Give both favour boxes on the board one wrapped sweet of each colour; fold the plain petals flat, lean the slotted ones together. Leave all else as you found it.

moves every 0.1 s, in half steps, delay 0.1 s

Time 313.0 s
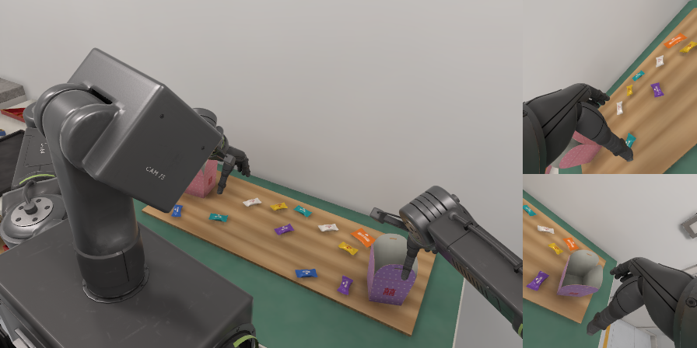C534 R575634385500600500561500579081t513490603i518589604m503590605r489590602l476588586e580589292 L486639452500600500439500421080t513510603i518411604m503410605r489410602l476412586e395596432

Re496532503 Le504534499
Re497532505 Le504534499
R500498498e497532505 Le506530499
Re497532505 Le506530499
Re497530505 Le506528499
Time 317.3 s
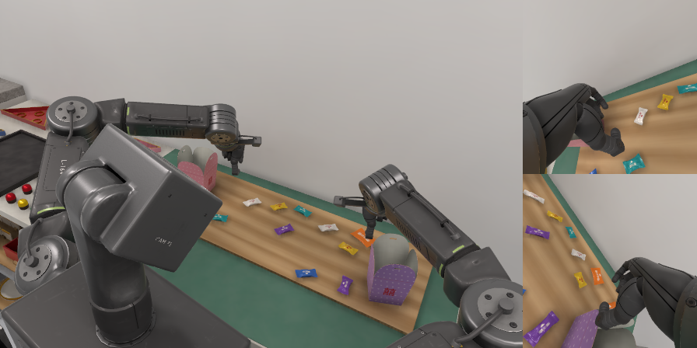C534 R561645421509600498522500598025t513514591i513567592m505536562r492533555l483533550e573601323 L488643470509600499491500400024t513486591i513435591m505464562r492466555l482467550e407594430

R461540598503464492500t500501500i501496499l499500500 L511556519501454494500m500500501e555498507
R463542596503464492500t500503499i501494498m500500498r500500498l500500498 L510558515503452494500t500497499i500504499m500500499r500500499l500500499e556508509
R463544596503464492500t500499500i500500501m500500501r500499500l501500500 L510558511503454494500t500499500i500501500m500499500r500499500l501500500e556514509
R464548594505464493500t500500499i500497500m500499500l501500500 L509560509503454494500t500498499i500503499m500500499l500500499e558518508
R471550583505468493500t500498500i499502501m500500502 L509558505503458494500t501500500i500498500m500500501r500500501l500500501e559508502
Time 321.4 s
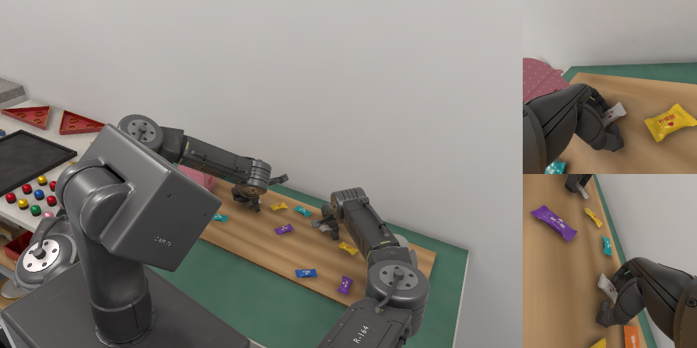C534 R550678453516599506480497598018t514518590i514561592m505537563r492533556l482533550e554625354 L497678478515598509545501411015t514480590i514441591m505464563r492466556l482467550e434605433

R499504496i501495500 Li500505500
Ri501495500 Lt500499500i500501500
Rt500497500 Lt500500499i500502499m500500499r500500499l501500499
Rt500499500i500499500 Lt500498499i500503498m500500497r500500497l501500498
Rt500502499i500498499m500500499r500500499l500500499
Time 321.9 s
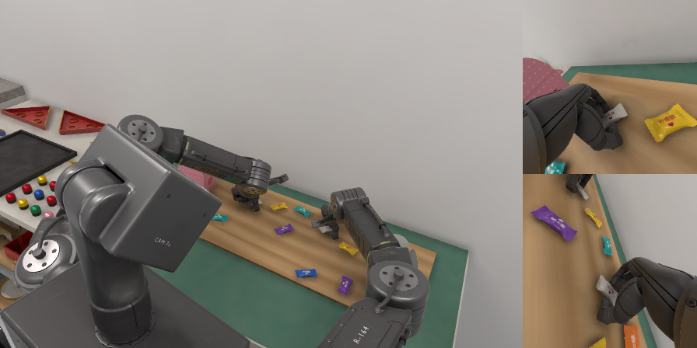C534 R550678453516599506480497598014t514520591i515556592m505537563r492533556l482533550e554625354 L497678478515598508545501411013t514479590i514443591m505464562r492466555l482467550e434605433

Rt500504499i500497499m500500497r500500497l500500498 Lt501496500i501504499m500500497l501500498
R499500496t501504499 L500498498m500500497r500500498l500500498e508494497
R499488496500502500500t501504499i501496499m500500497l501500498 L496484499500502502500r500500498
R499472496500506500500m500500497r500500498l501500498 L494468497500506502500i500504499m500500497r500500498l500500498
R501444494502516502500 L489446495503520504500t500496499r500500498
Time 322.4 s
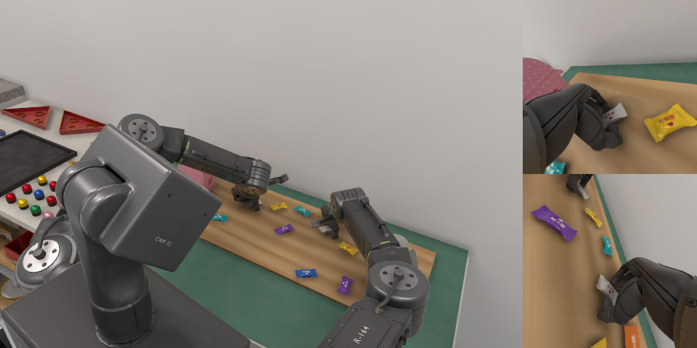C534 R550678453516599506481497598013t514521590i514556591m505537560r492533553l482533548e555625354 L497678478515599508545501411012t514478590i515444591m505463558r492466552l482467547e435604433

R503424490502526502500e505446493 L485432494503532506500
R506412483505534503500i500495499m500500497r500500498l500500498 L483426494505542507500t500497499i500502500m500499499r500499499l500499499
R509412479505538503500 L481426496505546509500
R513414474507540505500 L480430499505548509500m500500501l500499500e442468492
R516418470506540503500 L478432501505548507500e437480494
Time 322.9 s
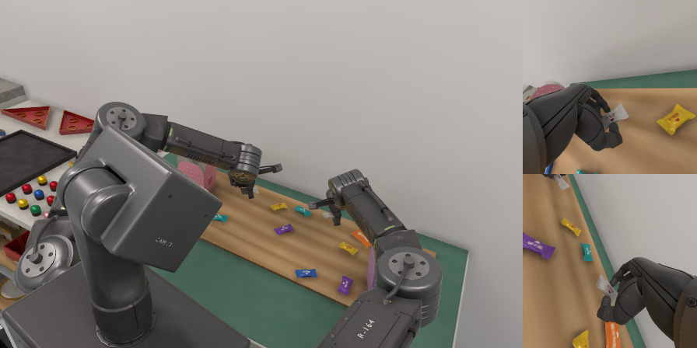C534 R552661450515599505502495600011t514523590i514555592m505537555r492533550l482533545e557612350 L494663477512599507520505402011t514478591i514445591m505463555r492466550l482467545e422595432

R519422461506540503500t500503500i501495498m500501499r500501499l500501499 L474432503505546507500r500499501e429494496
R522426455506540503500 L471432506507546505500e427504496
R525432448506540503500 L467436509507546505500e427516496
R528440442506540503500 L463440511509546505500e428518494
R534450435506540501500t500504498i501495498r500501499l500501499 L459444514509546505500
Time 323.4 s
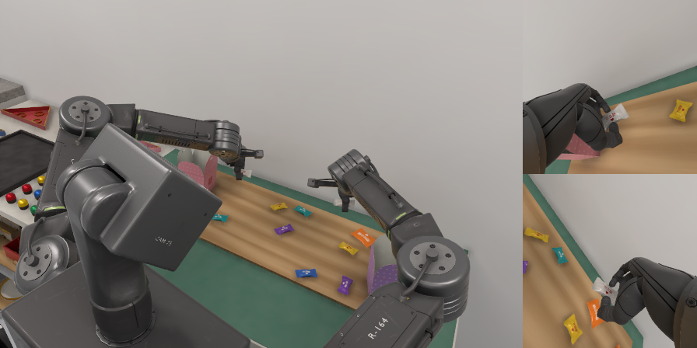C534 R555647443514599506529490595012t514522591i515555592m505538554r492534549l482534544e561603344 L489650479510599508488509401011t514478591i514445591m505463557r492465551l482466545e409595431

R535458431506540501500 L456448518509548505500
R536466426506540501500 L452452521509548505500
R538474424506540501500e522474451 L449460523509548505500t500497498i500503499r500500499
R540482422506540499500e515464449 L445468528510546503500t501496498i501504499m500500499
R540490422506540499500e506454453 L444476530510546503500t501495498i501505499r500500498l500499499
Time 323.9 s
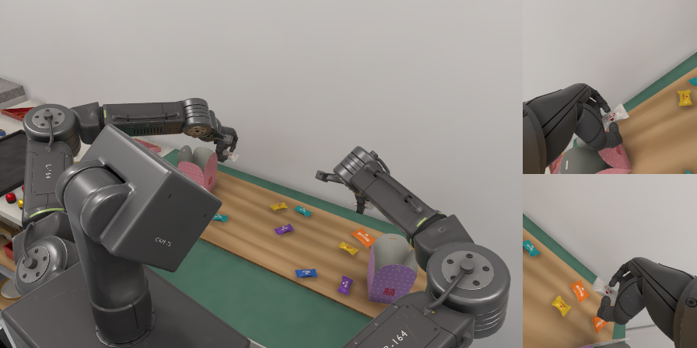C534 R563638429515599507556485581011t514522591i515555592m505538554r492535548l482535543e566596333 L479640483509599510454514412011t514478591i514445591m505463557r492465551l482466545e394599428

R540498420504540499500e499448452 L442486532510546501500m500499498
R540504422506540499500e494446454 L442494534510546501500
R542510422506542499500e488448459 L442504536510548501500l500500499
R540518424504540497500e491462465 L446512536510546501500
R534522437502532498500e499482476 L456520530508538499500
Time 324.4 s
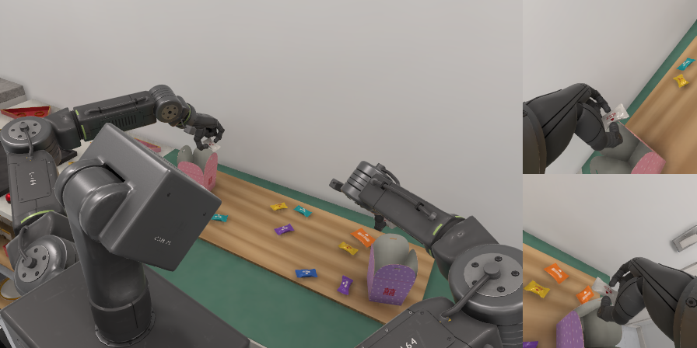C534 R572637411518598508579480558011t515522591i515555592m505538554r492535548l482535543e566584320 L466637491513598513425519437011t515478591i515445592m505462555r492465549l482465544e383606425

R524524452502524498500 L468524520506528499500
R514518472 L481518511
R506510485500506500500t500503499i500496499l500500501
Rt500502499i500497499m500499501r499500501l500499501 Lt500497498i500503500
R499500496m500499502l500499502 Li500502500m500501501r500500501l501500501
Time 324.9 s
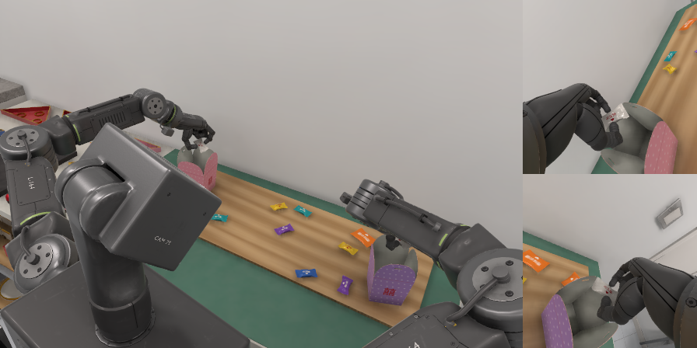C534 R577641403520598506586479546012t514522591i515555592m505538554r492535548l482535544e567583318 L460641496516598514416521450011t515478591i515445592m505462555r492465549l482466544e382609425

Rr500500502 Lm500501502
R500506498m500500502 L501504496i500503499l500501502
R500532498 L501530496r500500501
R500562498 L501562496
R500588498e509536525 L499588496500502500500
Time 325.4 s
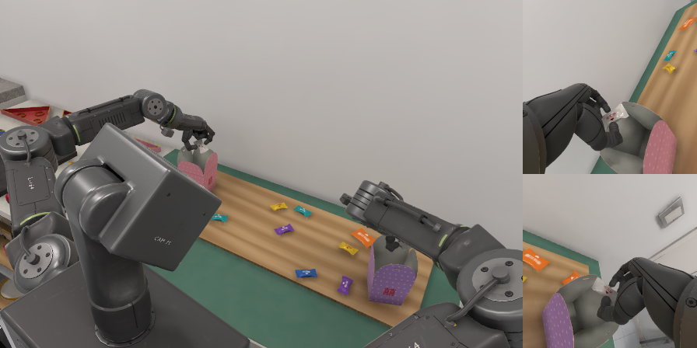C534 R576644403520598506586479546011t515522591i514555592m505537557r492535550l482534546e568585319 L461644495516598514416521450011t515478591i514445593m505463556r492465550l482466546e382610425

R500596498e508538529 L500596498
R498582498 L499580496
R498558498500500500500 L499558496
R500532498 L499530496502500502500
L499512496
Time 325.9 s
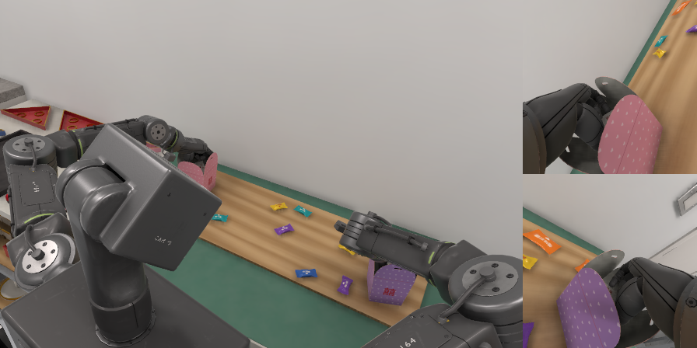C534 R576661403520598506586479546011t515522591i514555592m505537557r492535550l482534546e569592324 L460661495516598514415521451011t515478591i514445593m505463556r492465550l482466546e382615426

hold
L499498496500500500500
hold
hold
R499496496i500498499 L502496498t500498499
R499494496t500501500i500499500 L502494498t500499500i500501500
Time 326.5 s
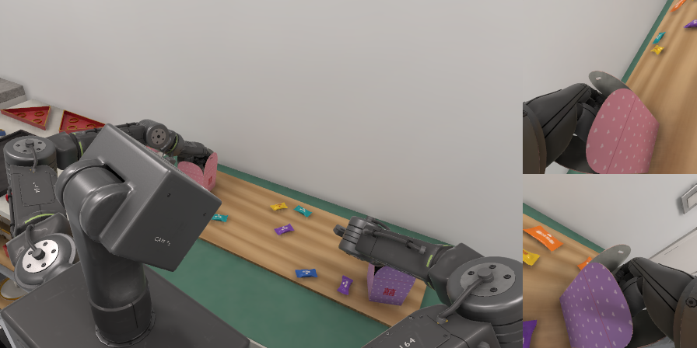C534 R576662403520598506586479546011t515522591i514555592m505537557r492535550l482534546e569592324 L460662495515598515415521451011t515478591i514445593m505463556r492465550l482466546e381615426

R499490496t500499500i500501500 L502490498t500501500i500499500
R500484498t500498500 L500482498t500501500i500498500
R500466498t500497500i500502500 L499464496t500502500i500498500
R500444500t499496500i499505500m500500501r500500501l500500501 L501442496t500503500i500497500
R495416507t499496500i499506500m500500503r500500502e485462490 L503412490t499506500i499494500m500500502r500500501l500500501e502474498
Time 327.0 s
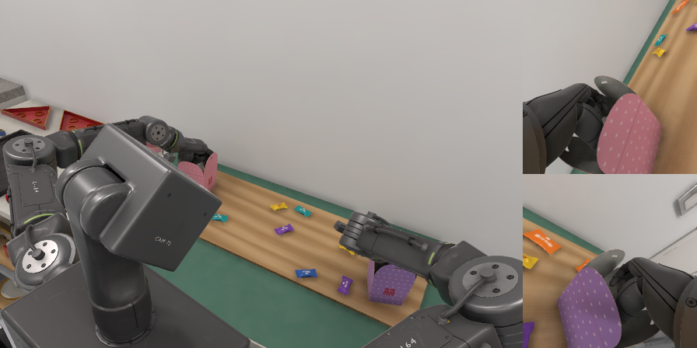C534 R576657403520598506586479546015t514519591i514557592m505537557r492535551l482534546e569590322 L460657495516598514415521451014t514480591i514442593m505463556r492465550l482466546e381614426

R489400522500498502500m500500504l500500501e478458499 L506392481500498500500t499504500i499495499m500500504r500500502e501466496
R473416552507494507500m500500504r500500502l500500501e475470522 L511394462496486503500m500500504l500500501
R459446582512488515500l500500501e478496543 L519412443495472505500m500500503l500500501
R448480604517484522500r500500502l500500501e480516559 L526436426493460507500m500500502r500500502l500500501
R442502611520480526500r500499503l501499503e481530565 L531458415493456507500i500501500r500501503l501501503
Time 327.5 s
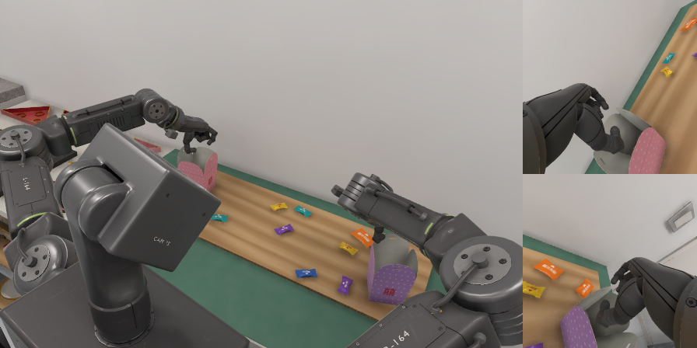C534 R571642414515598510585482549020t513517591i514562592m505537562r492535553l481534547e565585324 L462639489512598514420518443021t514484591i513437592m505463561r492465552l481467547e380608424

R440518611522480525500e481540569 L532480409493456505500m500500501
R440528609522478525500i500500499e481548569 L530502407490456503500
R440538609520478526500e479556569 L529528413490456503500
R440544607518478528500e475564570 L526550422488454504500
R439552603518478528500e473570568 L522570437488456504500
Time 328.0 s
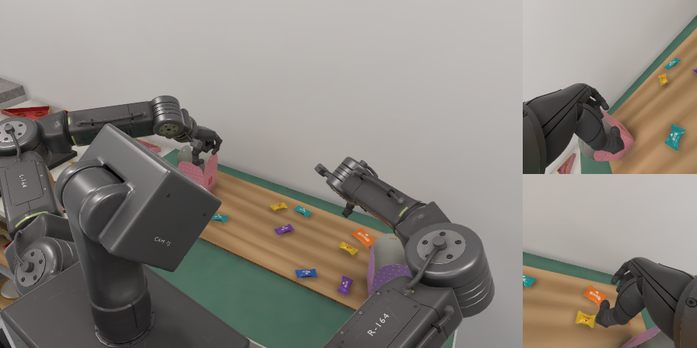C534 R556648441491596525579492561020t513517591i514562591m505537562r492534556l482533550e559595342 L469639468504599510446511417020t513484591i514438592m505463562r492466555l482468550e381603423

R441560599518478528500e470578563 L517580449488456502500
R442572591518476528500e466584563 L513590462488456502500
R445578582518478528500 L508592473490456501500
R454574563515482522500 L504584483490464501500
R465564543510486517500 L503568492494472501500
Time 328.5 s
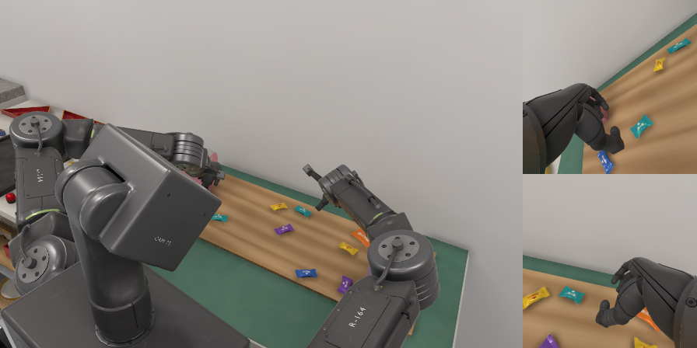C534 R544660459469590531570499572020t513517591i514562591m505537562r492534556l482533550e554608353 L471656461500600504473504404020t513484591i514438592m505463562r492466555l482468550e388602427

R479540521507492509500 L501542496496484501500
hold
hold
R499502496
hold
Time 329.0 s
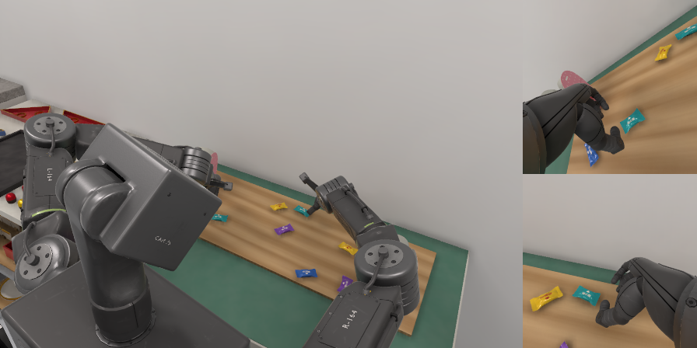C534 R541667464463587533566500575020t513517591i514562591m505537562r492534556l482533550e550617357 L471664460500600501482501402020t513484591i514438592m505463562r492466555l482468550e393603429

R498502498 L502502498
R487514508500498500500 L506520497500498500500
R474530518500496500500 L510542497500498498500
R467544527 L512558496
R465548527 L512562496500498498500e526514513
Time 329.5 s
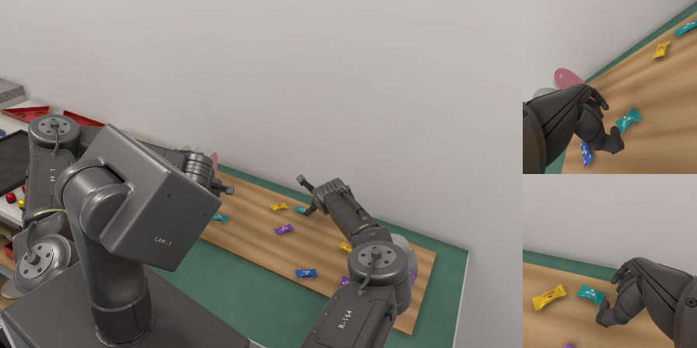C534 R538671466462587532565500576020t513517591i514562591m505537562r492534556l482533550e548619359 L473668460500600501483501402020t513484591i514438592m505463562r492466555l482468550e394604430

R471538522 L512550496
R478526513 L509536495
R489514506 L505518495
hold
hold
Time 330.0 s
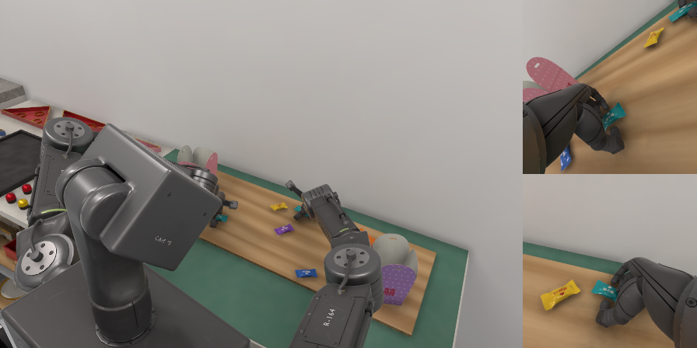C534 R533678471462587532565500576020t513517591i514562591m505537562r492534556l482533550e540626364 L474677460501600501483501401020t513484591i514438592m505463562r492466555l482468550e399607432

R499500496
hold
Rt500503500i500498501e498514500 Lt500497500i500503500
R499502496t501505500i501495500 L500502498t501495500i501505500
R499504496 L500504498i501505500
R499506496i501495500 L500504498t501496500i501505500
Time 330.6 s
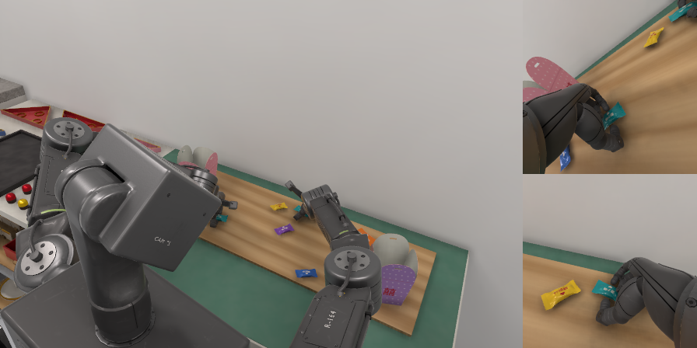C534 R533678470462587532565500576016t514519591i514558591m505537562r492534556l482533550e540628363 L474678460501600501484501401015t514480591i514442592m505463562r492466555l482468550e399607432

Rt500503500i500495500e496518503 L500504498i500505500
Ri499500500 Lt500502499i500502499
Rt499499500i500499500 Lt499499498i500504498m500500499r500500499l500499499
Rt499502499i500497499m500500499r500500499l500500499 Lm500500497r500500497l500500498
Rt500503499i501496499m500500497r500500497l500500498 Lt500496499i501504499
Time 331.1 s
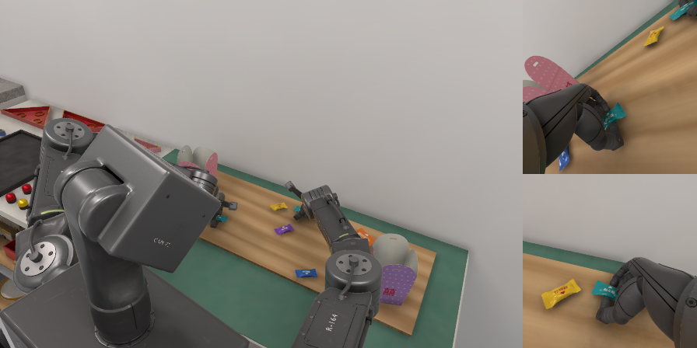C534 R533678470462587532565500576015t514520590i514556591m505537562r492534556l482533550e540629363 L474678460501600501484501401014t514480590i514444591m505463562r492466555l482467549e399608432

Rt500504499i501496499 Lm500500497l501500498
R502502498500498500500i501495499m500500497l501500498 L502498498m500500497r500500498l501500498
R505492491m500500497r500500498l501500498 L502486498500502502500i500505499r500500498
R512478482498500500500e524496487 L502470500500506502500m500500497r500500498l500500498
R527452462493502495500t499503499m500500497r500500498l500500498 L500444500496516503500
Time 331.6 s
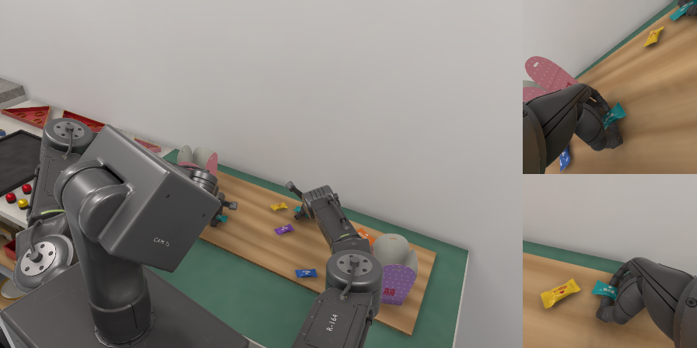C534 R534677470462587532564501576012t515521590i515555592m505537557r492534552l483533547e542629362 L474677460500600501482501402012t514478590i514444591m505463557r492466551l483467546e398607432

R539426442487502492500t499502499i500496499r500500498 L496422501494528503500m500500498r499499498
R546416425480502489500l500501499 L495410505493536505500
R549416417476502489500r499501499l500501499 L493410509493540507500e469474482
R550424410476502487500t500503499i501495498r499501499 L492412515493542509500i501505498m500499499r500499499l500499499
R550428408474502489500l500501499 L489414520493542509500
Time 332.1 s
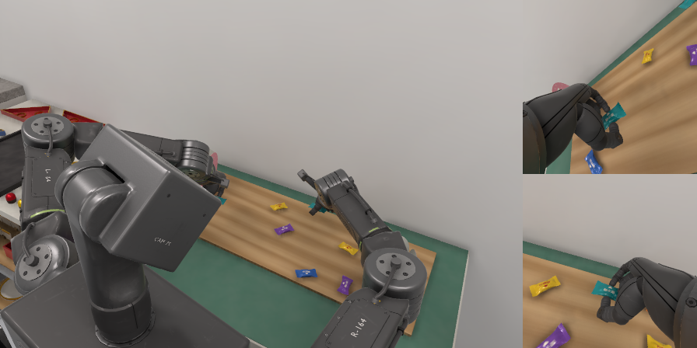C534 R542663457468592522566505575012t514522590i514556592m505537555r492534550l482534545e553620355 L473661462496600497462495408012t514478590i514444592m505463555r491465549l482467545e392604429

R550432404474502489500r500501499e543440448 L485416524493542509500
R549434402474504489500m500500499r500501499e535434449 L480420531495542509500
R549438401474504489500e533438445 L475426540495542509500
R549442399474504489500e527436444 L472434546495542509500
R549446399472504490500e517426443 L467444555495542511500
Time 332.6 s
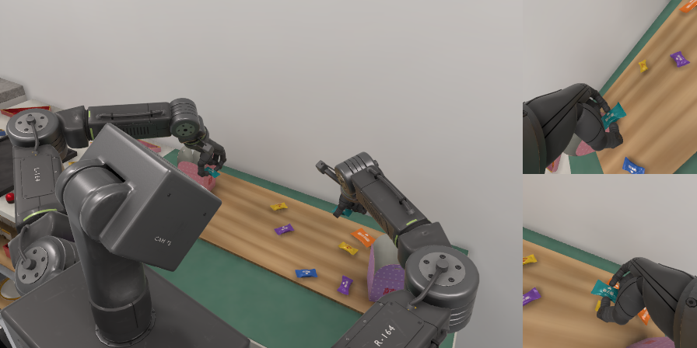C534 R554648434478597505569513571012t514522591i515555591m505537554r492535549l482535544e564604340 L468642470488599494433487427012t514478590i515444592m505462554r492465549l482466544e388600426

R551450396472504490500e506414441 L464456561497542510500
R552454396472506490500e498410440 L459470566499542510500
R552458392473506492500e494416438 L457484568499542510500
R552466390473508492500e492426439 L455500571500542512500
R550480392475506491500e496442440 L457512568502540512500
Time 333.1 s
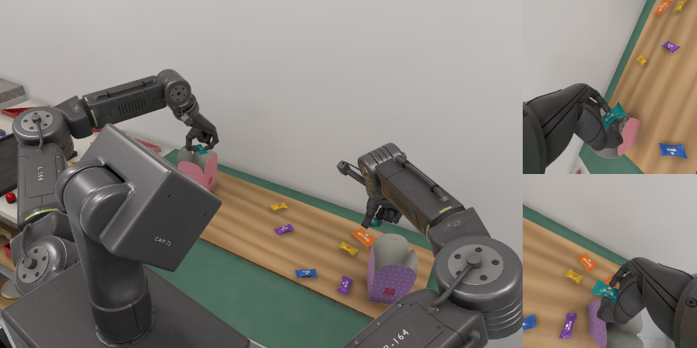C534 R564640414484598489573519566012t514522591i515555591m505537554r492535549l482535544e565589329 L461636483480598496417481448012t514478590i515444592m505462554r492465549l482466544e391599427

R543502413479506493500e500468456 L465522555501534510500
R530518439483504494500 L475526540503524506500
R516520466 L487520520503514504500
Ri500496499m500500501 L493510509
Rt500502499m500500502
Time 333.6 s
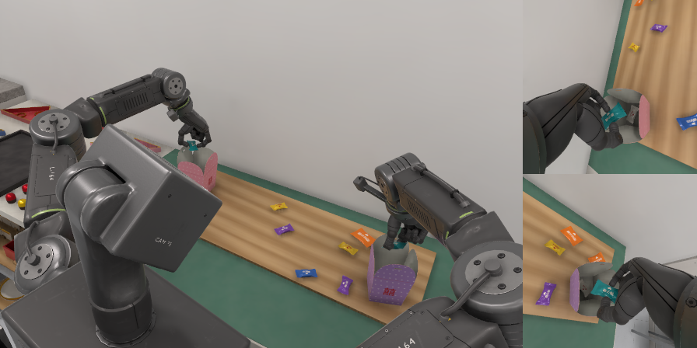C534 R571641399488597477576524560012t514522591i515555591m505537554r492535549l482535544e565582319 L454641493474597501409476466012t514478590i515444592m505462554r492465549l482466544e397602430

Ri500497500r500500501l500499501
Rm500500502
R500506498 L499504496
R502530498 L501530496
R502560498 L499560496
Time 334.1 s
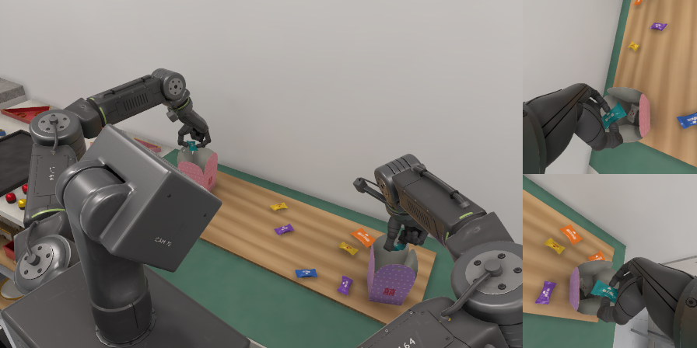C534 R571643399488596477576524560012t514522591i514555592m505537557r492535550l482534545e566583319 L454642493474597502409476466012t514478590i515444592m505462554r492465549l482466544e396602430

R502586498500502500500 L500584498
R502594498e511534521 L500592498e497528506
R502580498e509528519 L502578498
R500558498 L501558496
R499530496 L499530496
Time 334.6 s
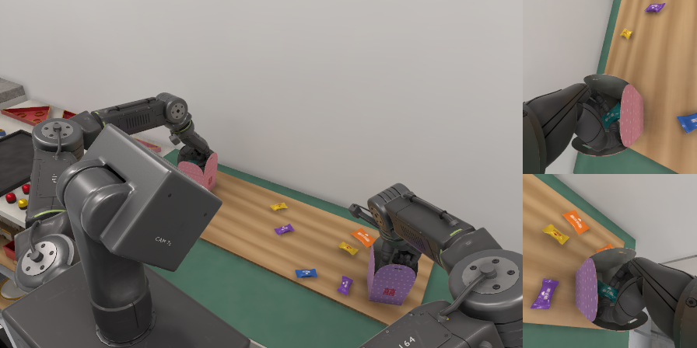C534 R572660399488596476577524560012t514522591i514555592m505537557r492535550l482534545e568589323 L454660494474596502409476466012t514478590i515444592m505462554r492465549l482466544e395608431

R499514496
hold
hold
R500498498
Rr500500501l500500501 Lt500499499i501504498
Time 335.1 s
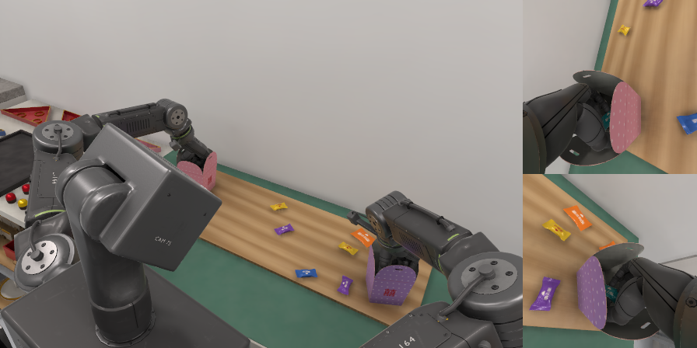C534 R572662399488596476577524560012t514522591i514555592m505537557r492535550l482534545e568589323 L454661493474597502409476466012t514478590i515444592m505462554r492465549l482466544e395608431

R500496498t500501500i500499500r500500501l500500501 Lt500499500i500501500
R500494498t500499500i500501500r500500499l500500499 L499494496t500501500i500499500
R500490498t500498500r500500499l500500499 L499490496t500501500i500499500
R500486498t500498500i500502500 L499482496t500502500i500498500
R499480496t500497500i500503500 L502462498t500503500i500498500
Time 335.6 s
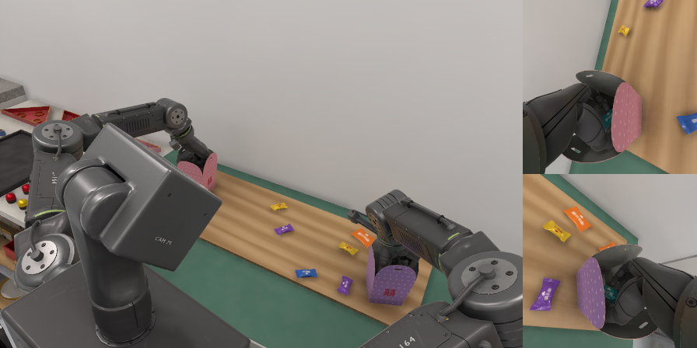C534 R572660399488596477576524560014t514520591i514556592m505537557r492535550l481534545e568589323 L454660493474597502409476466014t515480591i515443592m505462554r492465549l482466544e395608431

R501472496t499496500i499506500m500500502r500500502l500500501 L502440498t499505500i499496500
R501462496t499497499i499505499m500500504r500500503l501499502 L505408495500498500500t499503500m500501502r500500502l500500501
R502452498m500500504l501498503 L507388493500494500500m500501505r500500503l500500502
R500444498t500500499m500500503 L516388488497482496500m500500505l500501503
R498442498m500500502r500500502l500500501e490478497 L528404482497468494500m500500505r500500503e522456495
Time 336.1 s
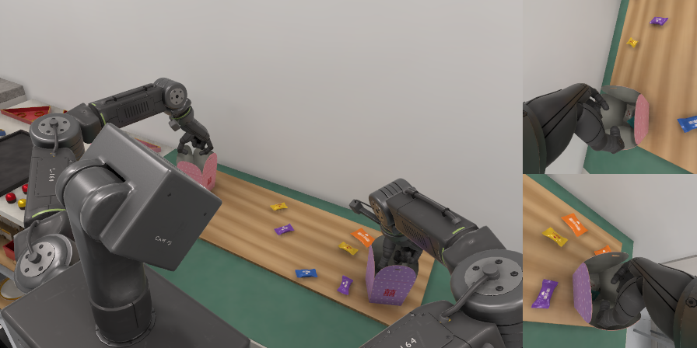C534 R572653399488596477577524560021t513516591i514562592m505537560r492535552l482532547e568587321 L455644493474597501410476464020t514484591i514439592m505463557r492465551l482466546e396604430

R497446505l500500501e486480504 L541424478497458492500m500500504e521458493
R496448513e483482510 L553438473497454490500l500500501e524460495
R491456525502498500500r500500501l500500501 L560454470497454490500r500500502l500500501
R486464534506496497500 L568464467498454488500m500500501l500500501
R484476543508494497500r500499501l500501501 L572478464498454488500l501500501
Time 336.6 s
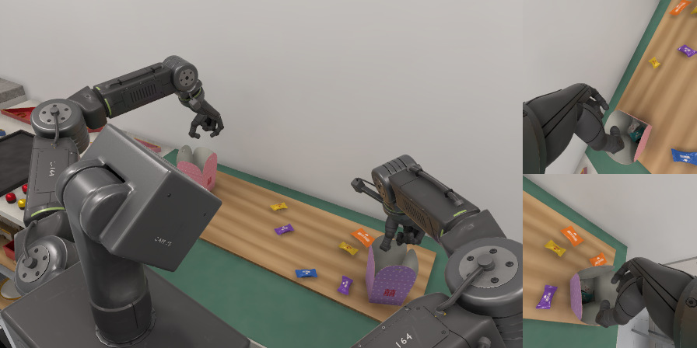C534 R571642402488597477576524560021t514517590i514562591m505537562r492535554l482532549e565583322 L465630488482598492424480439020t514484591i514439592m505463562r492465554l482467548e400596429

R484486547509494495500 L574488462500454488500r500501501l501500501
R482494549509494495500 L576500461501454490500l500500501
R482504549509492495500 L576508463501454490500l500500501e540476497
R482510549510492497500 L574518466502454488500r500501501e544476498
R484516547512494496500 L572526466502454488500
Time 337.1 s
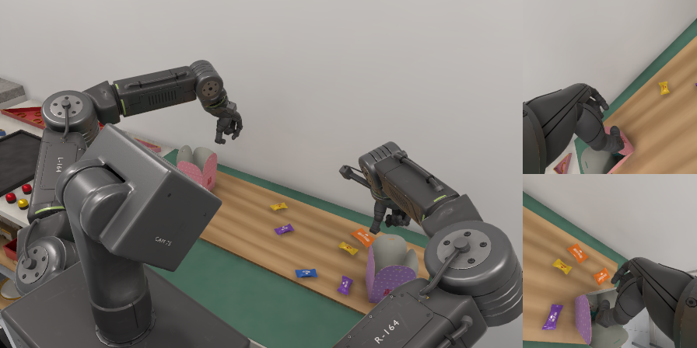C534 R567641414493598483573517566021t514517590i514562591m505537562r492534555l482533550e561584330 L484630480495599487451486414020t514484591i514439592m505463562r492466555l482467550e408589428

R484520545512494496500 L568534469505452489500
R486524542512494496500 L566540469505452489500
R485530540510492497500 L563546473505452489500
R487534538509494495500e488520532 L559550476505454489500
R486538534509494495500e488518528 L554556479507454491500
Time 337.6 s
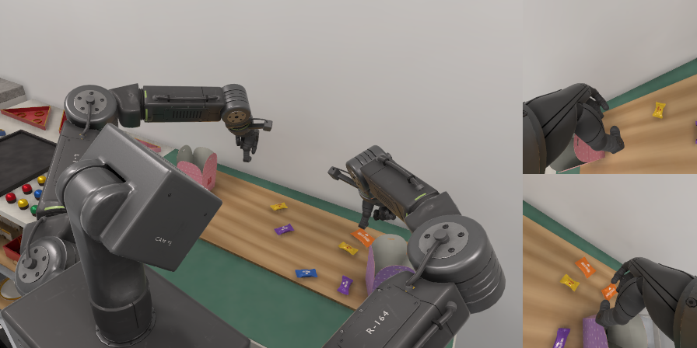C534 R564646423495599489571511570021t514517590i514562591m505537562r492534555l482533550e559587336 L497637475505599490479492403020t514484591i514439592m505463562r492467556l482467550e417587428

R490542530512494496500e491518525 L550562481507454491500
R491546523512494496500 L544566484507454491500
R493548519512494496500 L541570486507452491500e576516498
R492552515510494497500 L533572489509452493500e576522496
R495550511510494497500e510534511 L527572492509454495500e576528496
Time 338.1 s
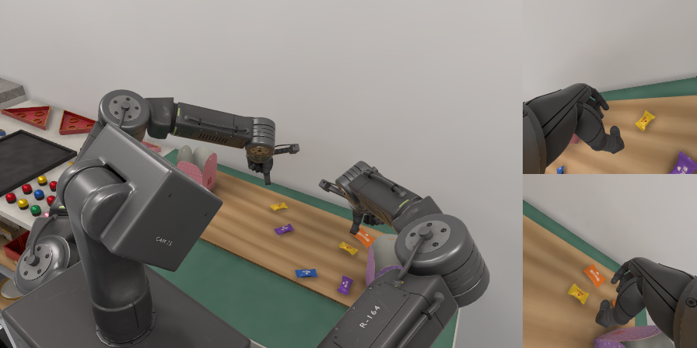C534 R562656430499600496568503573021t514517590i514562591m505537562r492534555l482533550e558590341 L508652472514599498514496401020t514484591i514439592m505463562r492467556l482467550e431589428

R497544505508494497500e515538506 L522568495507462495500e564534497
R498532502e514534502 L516556498507470495500
R498520498 L508536499504482497500
hold
L498504498
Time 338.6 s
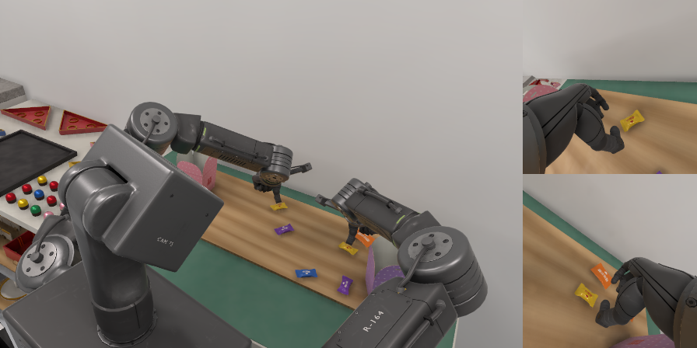C534 R562664432501600500565499576021t514517590i514562591m505537562r492534555l482533550e560596342 L512664472516599507537500407020t514484591i514439592m505463562r492467556l482467550e443594428

hold
hold
R496520503 L506518503502502500500
R493542507502500500500 L515540508
R489562510 L520558511
R489564510 L522560511500502500500
